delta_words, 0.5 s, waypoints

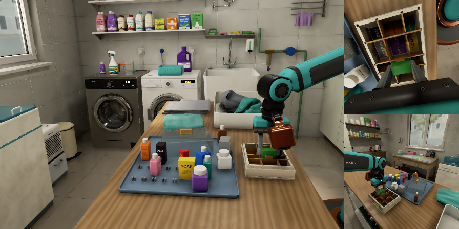R 323 406 866, 0 100 0, 99 0 -16, 46. Base. Camera 1293, -1 29 96, 100 3 0

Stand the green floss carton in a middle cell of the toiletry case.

R down 1 near 1 tipaway 0 open 11 B500500500
